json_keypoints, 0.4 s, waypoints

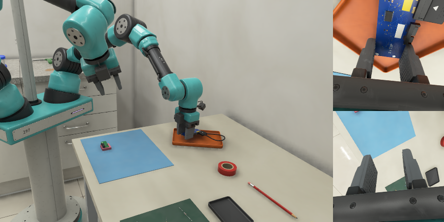R 662 -194 288, -2 46 -89, 70 64 31, 42. L 768 126 31, -2 0 -100, 92 -39 -2, 39. Camera 1186 -780 523, -46 81 -37, 86 50 4
{"right": {"points": [664.7, -249.7, 394.4, 640.1, -214.0, 278.3, 683.6, -174.6, 297.6]}, "left": {"points": [770.8, 125.6, 151.4, 795.2, 114.0, 30.8, 741.0, 137.1, 32.0]}}

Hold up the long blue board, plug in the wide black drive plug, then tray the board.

{"right": {"points": [664.7, -249.7, 394.4, 640.1, -214.0, 278.3, 683.6, -174.7, 297.6]}, "left": {"points": [771.1, 126.0, 151.7, 790.8, 116.0, 31.3, 746.1, 136.1, 32.3]}}
